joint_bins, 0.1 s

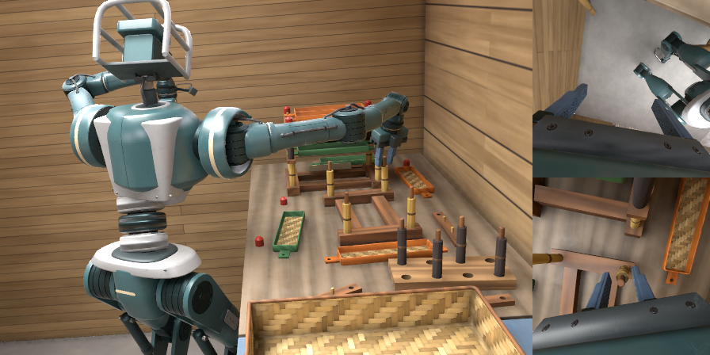R joints 92 53 -93 46 -73 80 121, 590 -467 934, 19 24 -95, 78 -63 0, 36. L joints 116 51 -90 122 115 -98 13, 342 180 1064, 0 1 -100, -87 -50 0, 110. Torso joints 354. Base. Camera -1111 -915 1478, 84 44 -31, 44 -90 -8

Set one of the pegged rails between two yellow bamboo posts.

132 129 128 128 127 132 129 115 128 128 128 128 128 128 128 255 128 128 128 128
